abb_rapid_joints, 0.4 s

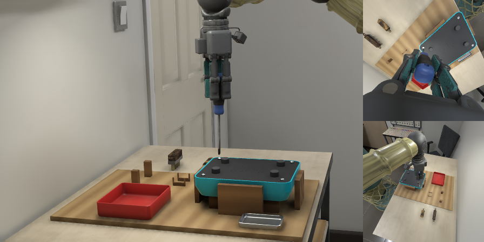R joints 130 31 69 102 -57 -85 36, 675 -39 1112, 0 1 -100, -47 88 1, 30. Torso joints 529. Base. Camera 394 1362 1339, 25 -95 -20, -97 -25 -4
MoveAbsJ [129.9,30.7,69.2,102.2,-56.5,-84.9,35.6], vmax, fine, tool0;
g_MoveTo 30.4;
Set_torso [529.2];
Set_base [0.0,0.0,0.0];

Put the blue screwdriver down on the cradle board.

MoveAbsJ [130.2,30.3,69.3,100.6,-55.9,-85.8,34.1], vmax, fine, tool0;
g_MoveTo 0.0;
Set_base [0.0,0.2,0.0];
